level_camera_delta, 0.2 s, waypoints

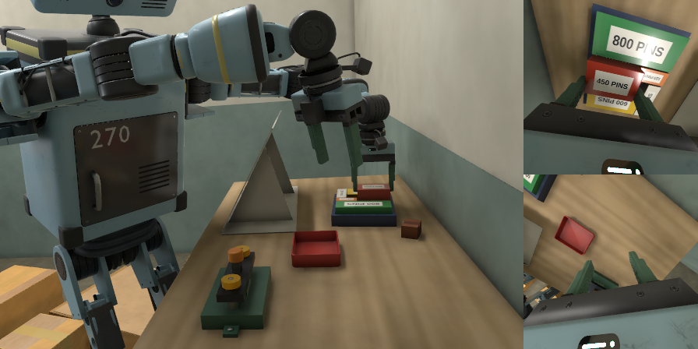R 120 155 713, 19 97 12, 64 -3 -77, 64. L 275 327 1107, 1 100 0, -98 1 21, 82. Base. Camera 1261, -2 24 97, 100 8 0

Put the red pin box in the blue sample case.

R500499500500500500500 L499515500501501501489 B500500500
